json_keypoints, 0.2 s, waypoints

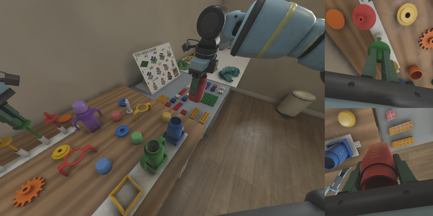R 565 -193 1052, 1 -2 -100, 69 -72 2, 54. L 494 444 1011, 2 -1 -100, -99 -13 -1, 11. Base. Head -7 43. Camera 206 -9 1289, 73 -9 -68, -12 -99 0
{"right": {"points": [562.9, -191.0, 1171.8, 538.9, -166.8, 1051.0, 590.2, -220.0, 1052.8]}, "left": {"points": [492.6, 444.5, 1131.3, 479.1, 441.8, 1011.1, 509.8, 445.9, 1011.5]}, "base": [0.0, 0.0, 0.000], "head": [-0.117, 0.750]}

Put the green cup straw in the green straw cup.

{"right": {"points": [562.5, -191.5, 1172.2, 540.4, -169.1, 1051.4, 588.1, -218.5, 1053.1]}, "left": {"points": [488.2, 432.9, 1188.3, 475.7, 431.8, 1068.1, 504.6, 434.6, 1068.6]}, "base": [0.0, -0.1, 0.000]}
